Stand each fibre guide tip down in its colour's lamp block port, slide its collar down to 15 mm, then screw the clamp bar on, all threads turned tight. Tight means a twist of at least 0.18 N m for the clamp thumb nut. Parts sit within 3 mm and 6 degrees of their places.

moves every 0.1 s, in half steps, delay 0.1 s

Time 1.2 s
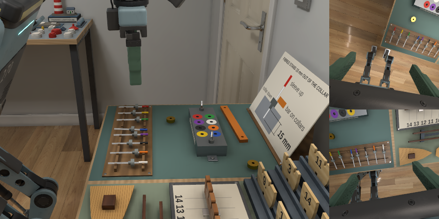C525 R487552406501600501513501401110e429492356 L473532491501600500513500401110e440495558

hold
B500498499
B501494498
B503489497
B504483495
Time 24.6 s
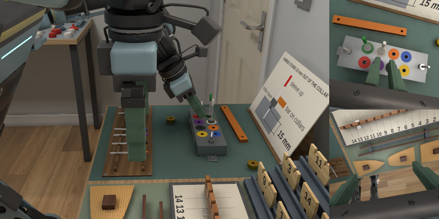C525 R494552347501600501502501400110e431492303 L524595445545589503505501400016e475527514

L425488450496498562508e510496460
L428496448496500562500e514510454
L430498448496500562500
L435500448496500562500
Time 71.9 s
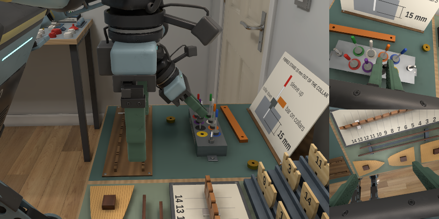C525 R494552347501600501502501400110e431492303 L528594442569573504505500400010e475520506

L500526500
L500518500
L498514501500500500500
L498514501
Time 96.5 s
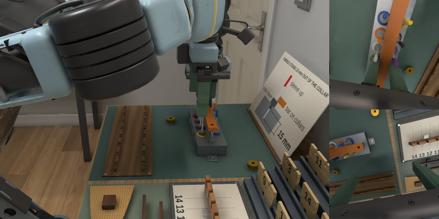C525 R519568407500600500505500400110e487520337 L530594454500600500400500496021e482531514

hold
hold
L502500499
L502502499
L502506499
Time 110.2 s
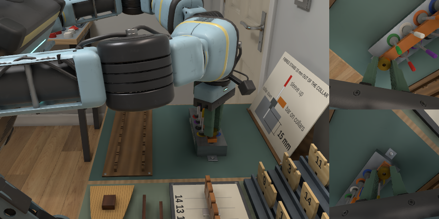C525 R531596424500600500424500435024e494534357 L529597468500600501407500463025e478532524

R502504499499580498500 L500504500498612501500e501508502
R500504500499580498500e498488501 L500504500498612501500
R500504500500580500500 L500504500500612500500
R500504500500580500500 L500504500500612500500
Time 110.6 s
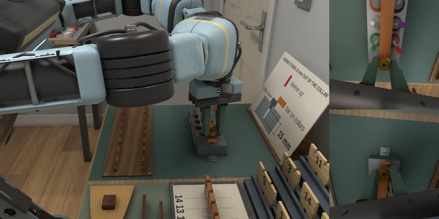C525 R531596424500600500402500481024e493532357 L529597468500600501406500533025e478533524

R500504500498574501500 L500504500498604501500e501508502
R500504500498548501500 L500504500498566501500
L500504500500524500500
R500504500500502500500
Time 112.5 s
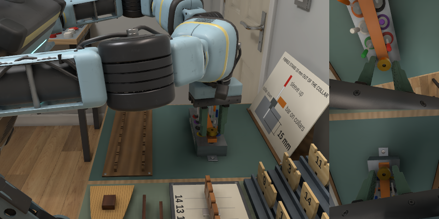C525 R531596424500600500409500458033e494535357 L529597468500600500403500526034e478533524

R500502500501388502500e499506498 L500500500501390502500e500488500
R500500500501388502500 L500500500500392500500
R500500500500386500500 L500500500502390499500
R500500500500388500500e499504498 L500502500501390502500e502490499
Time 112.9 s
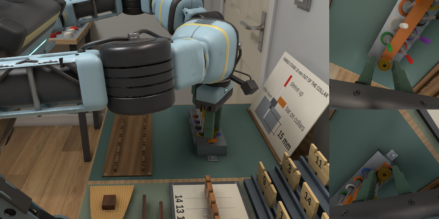C525 R531596424500600500470500405033e494537357 L529597468500600500415500448034e478532524

R500500500501388502500 L500500500500390500500
R500500500501388502500 L500498500500390500500
R498502501500386500500e501506497 L500500500500390500500e504492499
R500500500502386499500 L500500500500392500500
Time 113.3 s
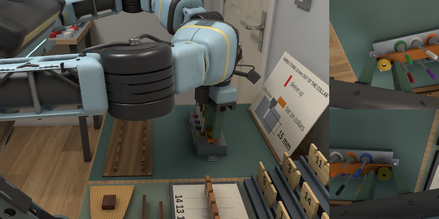C525 R531596424500600500551500414033e494538356 L529597468500600500480500402034e478530523

R500498500500388500500 L500500500501392502500e501490496
R502500499500388500500 L500500500501390502500
R500500500500388500500 L500500500500390500500e499486496
R499504498501386502500e503506501 L498502501502390499500
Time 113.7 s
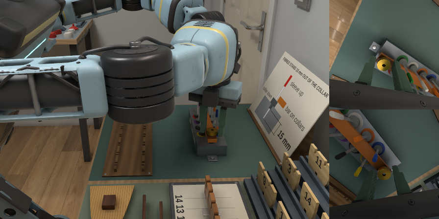C525 R531596424500600500598500480033e494539356 L529597468500600500557500418034e478527522

R500498500500386500500 L500498500502390499500
R501496502500388500500 L502498499500390500500
R498502501500392500467e500502500 L500502500500394500467e499488496
R500502500500424500500 L500500500500428500500
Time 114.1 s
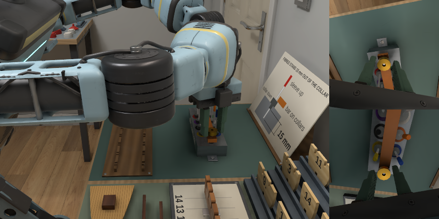C525 R531596424500600500575500567026e494540356 L529597468500600500600500495030e477525521

R502500499500468500500 L500498500500470500500
hold
R502500499500504500500 L502500499500502500500
R502500499500540500500 L502500499500538500500
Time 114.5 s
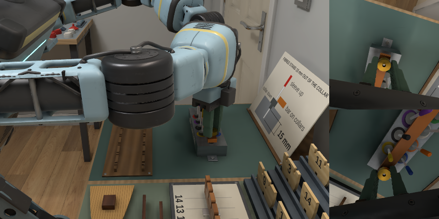C525 R531596424500600499564500577025e494540356 L529597468500600500600500508025e477524521

R502500499500584500500 L500500500500580500500e499508504
R502500499500606500500e501494502 L500500500498604501500
R502500499499612498500 L500500500498610501500
R502500499499614498500e500492500 L500500500498610501500e502512506
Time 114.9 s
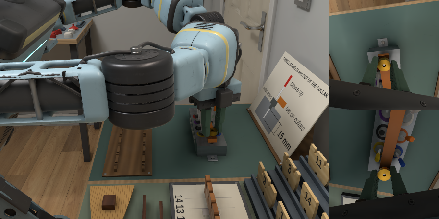C525 R531596424500600500599500516025e494539356 L529597468500600500582500443025e477527522

R502500499500614500500 L500500500500610500500
R502500499500614500500 L500500500500610500500
R499500498497612499500e500492500 L500500500498608501500e502508506
R499500498497612499500 L500500500498610501500
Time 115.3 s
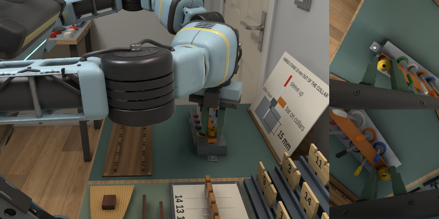C525 R531596424500600500584500446025e494538356 L529597468500600501525501403025e478529523

R500500500497612499500e499490503 L500500500497610499500
R500500500498614501500 L500500500497610499500e500508506
R500500500498614501500 L500500500500610500500
R500500500497612499500 L500500500500610500500
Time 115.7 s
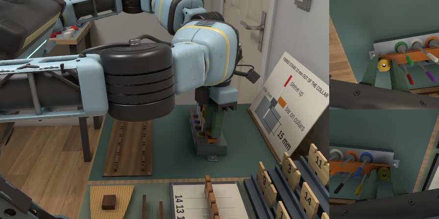C525 R531596424500600500516500401025e494537356 L529597468500600500447500415025e478531523

R498500501499612498500e497488499 L500500500498610501500e501506504
R498500501499612498500 L500500500498610501500
R498500501498612501500 L500500500498608501500
R499500503500614500500e499492503 L500500500498610501500e503506501
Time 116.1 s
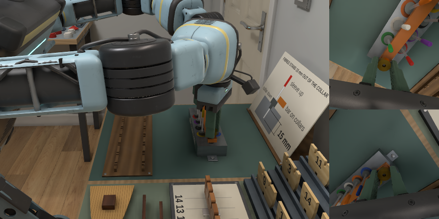C525 R531596424500600500438500421025e494536356 L529597468500600501402500481025e478533524

R499500503500614500500 L500500500498610501500
R501500502500612500500 L500500500498610501500
R501500502500608500500e499488503 L500500500498606501500e500502500
R501500502500576500500 L500500500500572500500
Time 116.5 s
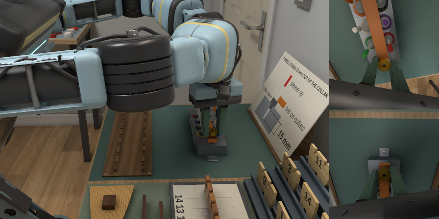C525 R531597424500600500400500493025e493534357 L529597468500600500418499557025e478534524

R501500502500532500500 L502500499500530500500
hold
hold
R501500502500500500510 L500500500499500498510
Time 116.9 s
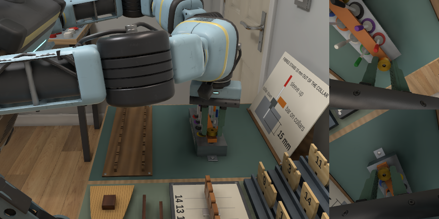C525 R531597424500600500401500517025e493533357 L529597468499600501433499574025e478534524

R501500502500500500508 L500500500499500498508
L500500500500500500500
hold
R500500500500496500500 L500500500500496500500
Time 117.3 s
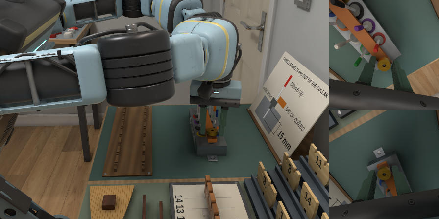C525 R531596424500600500401500517033e493533357 L529597468500600500433500575033e478534524

R500500500500462500500 L500500500500464500500
R500500500500418500500 L500500500500422500500
R500500500500394500500e502508499 L500500500500396500500e499494498
R500500500500388500500 L500500500500390500500
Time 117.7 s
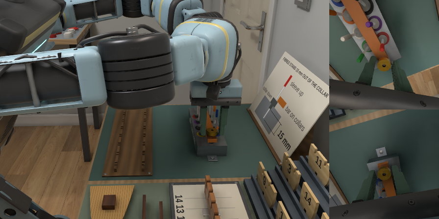C525 R531597424500600500403500477033e494534357 L529598468500600500410500545033e478534524

R500500500500386500500e500506500 L500498500500390500500e502490499
R500500500501388502500 L501500502501390502500
R500500500501388502500 L500498500501390502500e501488496
R500502500501388502500 L500500500500390500500
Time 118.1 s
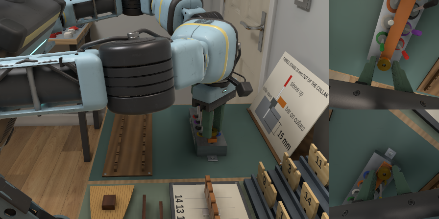C525 R531597424500600500460500408033e494536357 L529597468500600500410500456033e478532524

R500498500502386499500e502504499 L502500499500392500500
R500500500500386500500 L500502500501392502500e499492498
R500500500500388500500 L500500500500390500500
R501500502500388500500 L500498500500390500500e497486499
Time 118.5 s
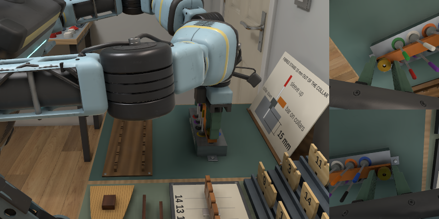C525 R531596424500600500532500405033e494537356 L529597468500600500460500408033e478530523

R500502500501386502500 L498502501501390502500
R500498500500388500500e499500498 L500498500500390500500
R500500500500388500500 L500500500500390500500
R500500500500386500500 L500500500500390500500e499486496
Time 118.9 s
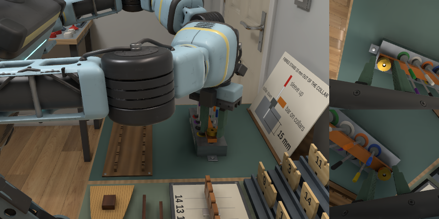C525 R531596424500600500591500460033e494538356 L529597468500600500539500408033e477528523

R500502500501386502500 L500500500501390502500
R500500500501386502500e500504500 L500498500501390502500
R500500500500388500500 L500500500500390500500
R500500500502390499467 L500500500500394500467e498482494
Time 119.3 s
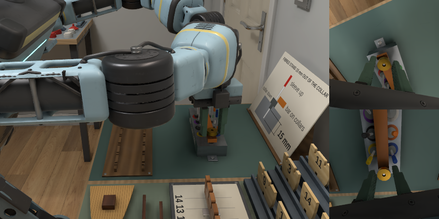C525 R531597424500600500591500541033e494540356 L529597468500600500594500465033e477526522

R500500500500424500500 L500500500500428500500
R500500500500470500500 L500500500500470500500
hold
hold
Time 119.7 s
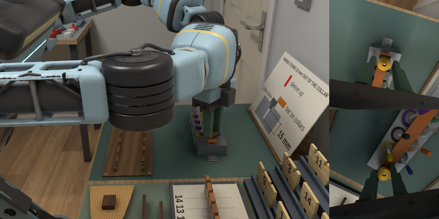C525 R531597424500600500565500576025e494541356 L529597468500600500600500508033e477524521

hold
R503500501500504500500 L500500500500502500500
R503500501500538500500e498490501 L500500500500536500500
R503500501500582500500 L500500500500580500500
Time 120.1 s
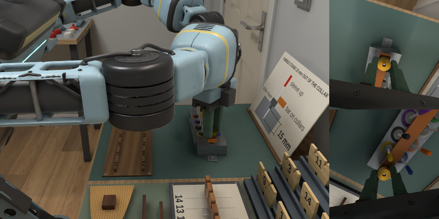C525 R531597424500600500568500574025e494540356 L529597468500600500600500504025e477524522

R502500499499606498500 L500500500500604500500
R502500499499614498500 L500500500500608500500
R500500500500614500500e500492500 L500500500500610500500e499510503
R500500500500614500500 L500500500499610498500
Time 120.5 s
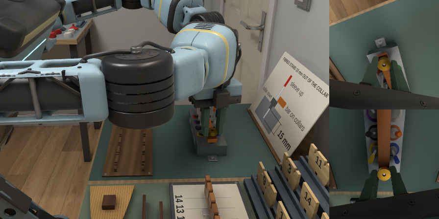C525 R531597424500600500600500506025e494539356 L529597468500600500576500435025e478528522

R500500500497614499500 L500500500499610498500
R500500500497612499500e499494503 L500500500500610500500e498508501
R500500500500612500500 L500500500498610501500
R500500500499612498500e500494500 L500500500498610501500
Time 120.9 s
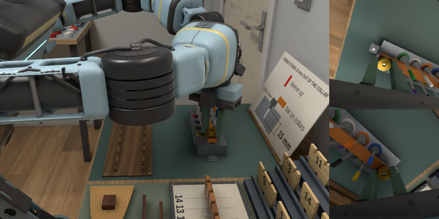C525 R531597424500600500571500430025e494538356 L529597468500600501505501400025e478530523

R500500500499612498500 L500500500499610498500e503508501
R500500500500614500500 L500500500499610498500
R500500500500614500500e499488503 L500500500498608501500e503506503
R501500502500614500500 L500500500498610501500
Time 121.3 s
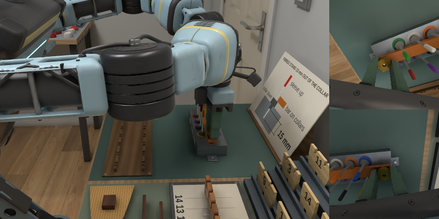C525 R531597424500600500496500400025e494536356 L529597468500600500431500428025e478532524

R501500502498612501500 L500500500498610501500e502506499
R501500502497612499500 L500500500500610500500
R501500502499612498500 L500500500499610498500
R501500502500614500500e499490503 L500500500498610501500e499508504
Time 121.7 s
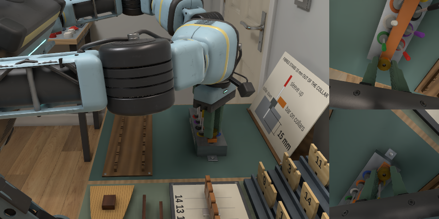C525 R531597424500600500423500436025e494536357 L529597468500600501400500501025e478534524

R501500502500614500500 L500500500498610501500
R501500502499610498500 L500500500499606498500e502504499
R501500502500574500500 L500500500500572500500
R501500502500530500500 L500500500500530500500
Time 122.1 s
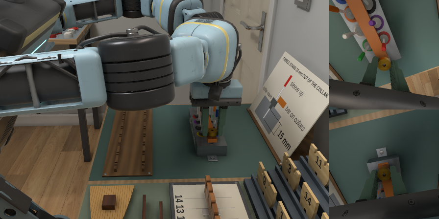C525 R531597424500600500401500510025e494534357 L529597468500600500429500570024e478535524

hold
hold
R501500502500500500510 L500500500500500500510
R501500502500500500508 L500500500500500500509
